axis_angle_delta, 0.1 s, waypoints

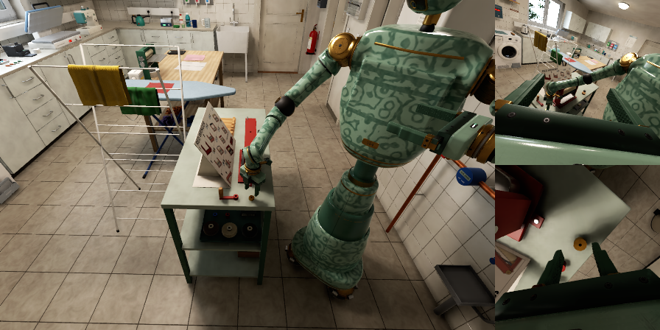R 443 -335 60, -1 -1 -100, 1 100 -1, 50. L 438 102 593, -21 -98 -7, -98 20 9, 110. Base. Camera 1022 149 834, -58 -51 -64, -68 74 2

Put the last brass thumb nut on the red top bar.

right position: 0.4 0.3 -2.2; rotation: 0.04 -0.02 1.00 8.8
left position: 0.0 0.0 0.0; rotation: -0.20 0.98 0.06 0.2
base: 0.0 0.0 0.0
